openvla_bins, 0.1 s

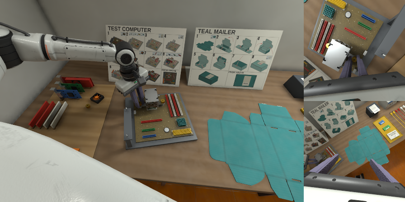R 320 5 177, 14 28 95, 71 64 -29, 128. L -58 11 615, 12 63 76, -72 59 -38, 18. Base. Camera 529, 0 -64 -77

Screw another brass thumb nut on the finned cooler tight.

128 128 128 128 128 128 255 128 128 127 133 155 161 24 128 128 128
